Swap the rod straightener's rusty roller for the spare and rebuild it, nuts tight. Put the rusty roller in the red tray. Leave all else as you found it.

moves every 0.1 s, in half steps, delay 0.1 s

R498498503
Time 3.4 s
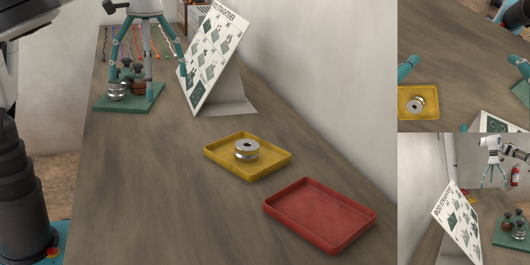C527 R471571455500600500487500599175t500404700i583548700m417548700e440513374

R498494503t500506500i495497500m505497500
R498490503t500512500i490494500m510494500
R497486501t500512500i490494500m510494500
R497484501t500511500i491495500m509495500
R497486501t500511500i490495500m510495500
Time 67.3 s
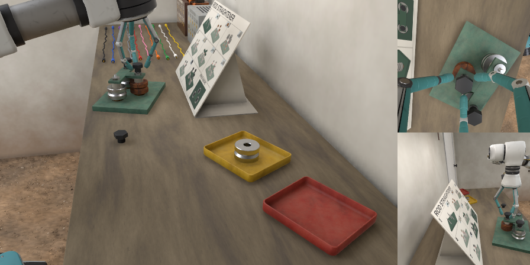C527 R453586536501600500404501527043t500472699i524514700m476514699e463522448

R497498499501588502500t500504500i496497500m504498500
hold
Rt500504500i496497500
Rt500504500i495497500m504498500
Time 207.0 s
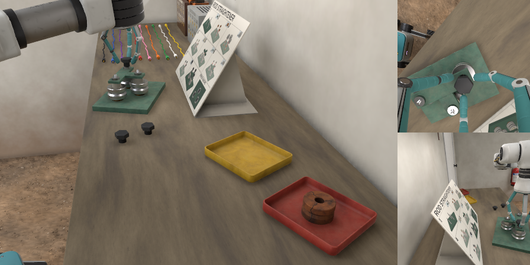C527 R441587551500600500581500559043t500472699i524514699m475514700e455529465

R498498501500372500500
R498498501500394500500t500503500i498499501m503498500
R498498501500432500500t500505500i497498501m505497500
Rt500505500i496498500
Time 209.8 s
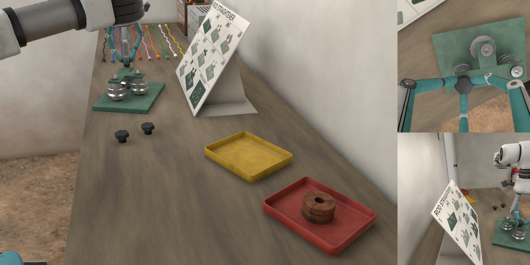C527 R441587552500600500418500443025t500482698i516509699m484509699e455528464

R497496499500646500500
R497498499500642500500
R497498499499628498500
R497498499499606498500t500520493i474485489m526483488
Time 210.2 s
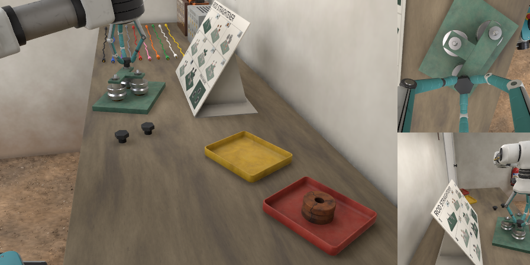C527 R441587552500600500403500523025t500482698i516509699m484510699e455526464

R496496500499568498500t500507498i491495497m509494497
R497496499500532500500t500499500i501500500m499500500
Rt500499500i501501500
Rt500498500i501501500m499501500
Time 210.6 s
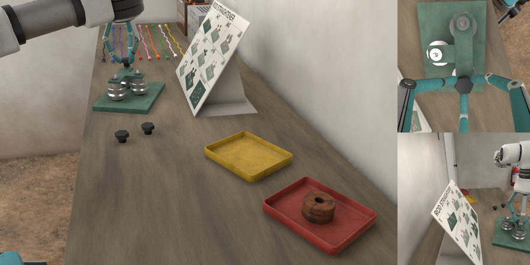C527 R441587551500600500424500565028t500480698i518510699m482511699e455526464

Rt500498500i501501500m499501500
Rt500494500i505503500m494503500
R496498502t500494501m493503500
Rm495502500
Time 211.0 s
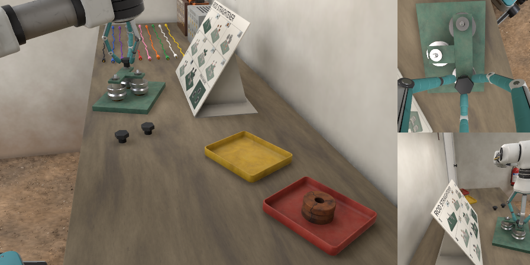C527 R441587551500600500424500565037t500475698i521512699m479513699e455526464

Rt500498501i502501500
R497498499500476500500
R497498499500432500500
R497498499500388500500
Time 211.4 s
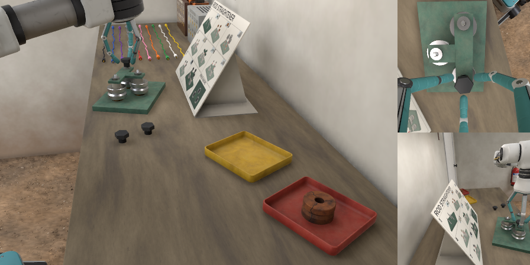C527 R441587551500600500417500555044t500472699i524514699m475514699e455526464

R496498500500364500500
R496498502499358498500
R496500502499356498500
R498500501500356500500
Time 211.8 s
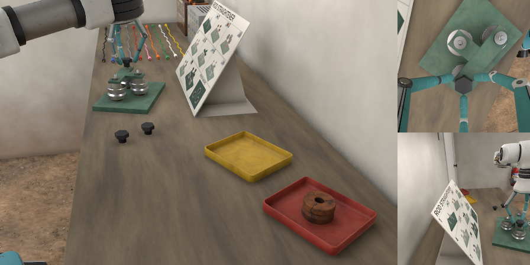C527 R441587551500600500401500489044t500472699i524514699m475514699e455526464

R497498499500354500500
R497498499500356500500
R497496499500356500500
R496498500500356500500
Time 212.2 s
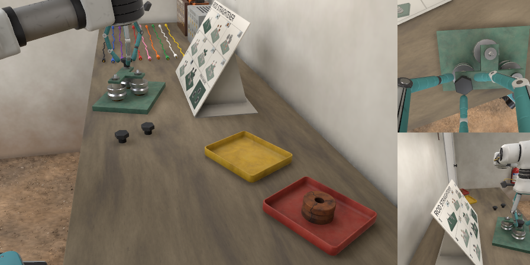C527 R441587551500600500442500419044t500472699i524514699m475514699e455527464

R498498501500354500500
R497498499500354500500
R497498499500354500500
R496498500500356500500
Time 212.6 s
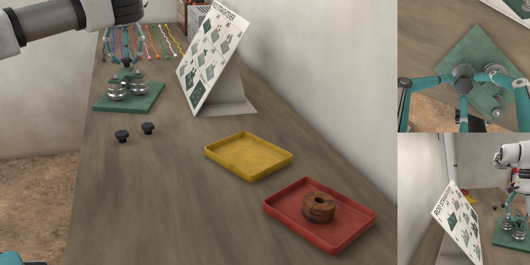C527 R441587551500600500521500402044t500472699i524514699m475514699e455528465

R496498500500356500500
R496498502500356500500
R498498501500356500500
R498498501500356500500
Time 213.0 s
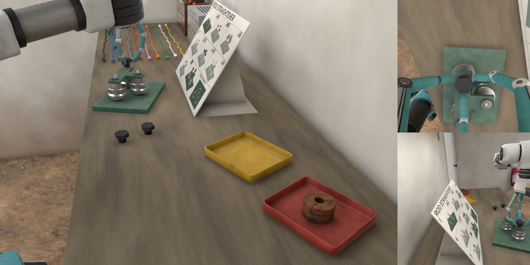C527 R441587552500600500591500460044t500472699i524514699m475514699e455529465

R497498499500356500500
R497498499500354500500
R497498499500354500500
R498498501500354500500
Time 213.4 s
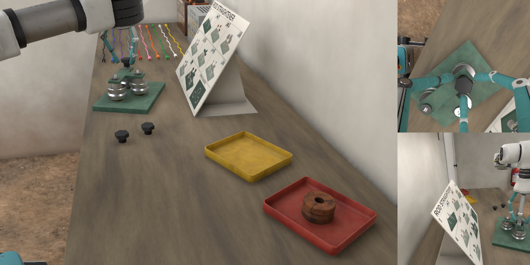C527 R441587551500600500591500541044t500472699i524514699m475514699e455529465

R497498499500356500500
R497498499500366500500
R496498500500382500500
R496498502500412500500t500505500i496498500m504497500
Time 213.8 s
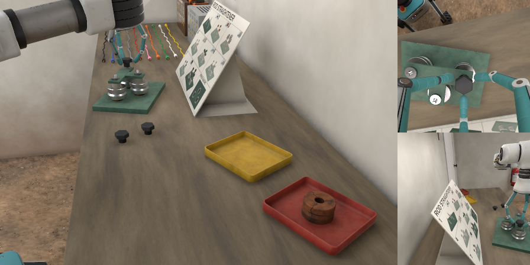C527 R441587551500600500543500590044t500472699i524514699m475514699e455530464

Ri492495500m508495500
Rt500505500i496498500m504498500
R497498499t500505500i496498500m504498500
R497498499499524498500t500505499i495497499m506497499
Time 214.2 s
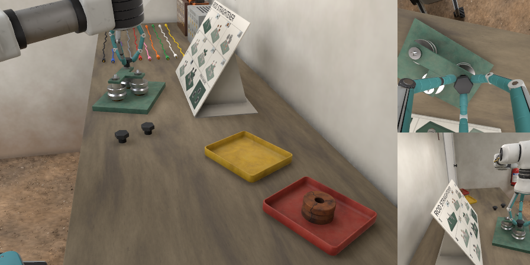C527 R441587552500600500514500599031t500478699i519511699m481511699e455530465

R497498499499570498500t500518494i478487492m523487492
R497498499500610500500t500529488i463479482m536478482
R497498499502634499500t500530487i461479480m537477480
R497498499502640499500t500527490i465481483m534479483
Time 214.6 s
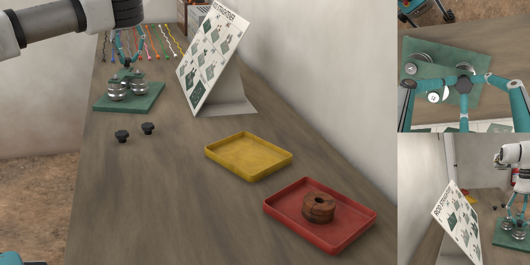C527 R441587551500600500560500580024t500482698i517509699m485510699e455530465

R498498501500642500500t500525491i466482484m532479484
R498498501500642500500
R498498501500642500500
R498498501500642500500
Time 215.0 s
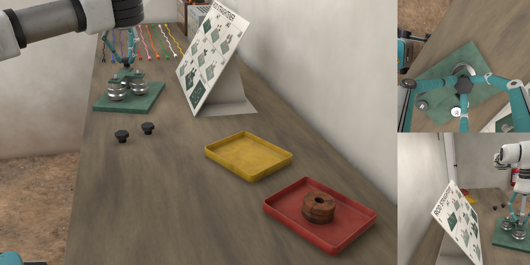C527 R441587551500600500598500521025t500482698i517509699m484510699e455529465

R498498501500642500500
R498498501500642500500t500524491i467482484m531480484
R498498501502642499500
R498498501502642499500
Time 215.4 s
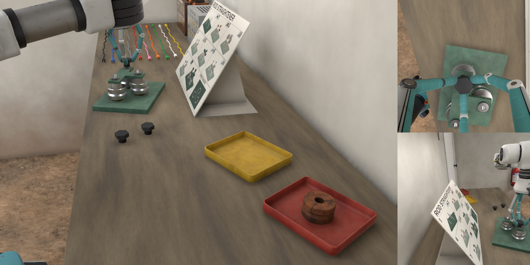C527 R441587552500600500576500435025t500482698i516509698m484510699e455529465

R497496499502642499500t500526490i466481483m533479483
R497498499500642500500i465481483m534478482
R497498499500642500500
R497498499500642500500
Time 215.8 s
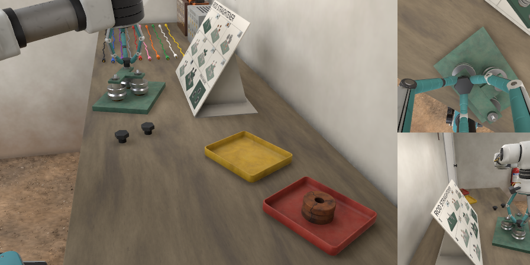C527 R441587552500600500514500401024t500482698i516510698m484509699e455529464

R497498499500642500500
R497498499500642500500
R497498499500642500500e499490498
R497498499500642500500
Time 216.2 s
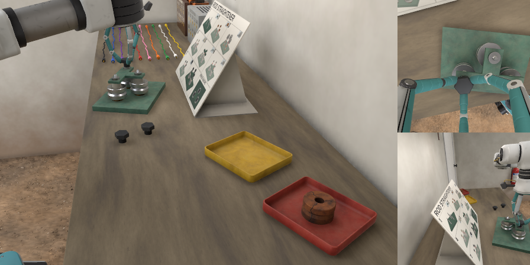C527 R441587551500600500437500422024t500482698i516510698m484509699e455528464

R497496499500642500500
R497498499500642500500
R497498499500642500500
R497498499499640498500
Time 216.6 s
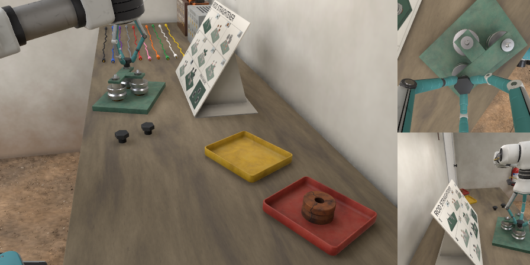C527 R441587551500600500400500493024t500482698i516510698m484509699e455526464

R498498501500632500500
R496498502500620500500
R497498499500608500500
R497498499500596500500
